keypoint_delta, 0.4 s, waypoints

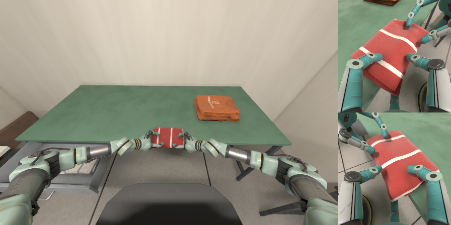R 58 640 414, -69 54 48, 71 35 61, 64, tips 0 -40 147, 34 20 147, -35 20 147. L -68 641 423, 69 55 48, 70 -35 -62, 63, tips 0 39 147, 34 -20 147, -34 -20 146. Base. Head 0 42. Camera 1463, 0 67 74, 100 0 0

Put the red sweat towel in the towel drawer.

R502495500519512515486497483t500512498i487492498m513493498 L498496500483509513513497484t500488499i488507498m511506499 B500500500
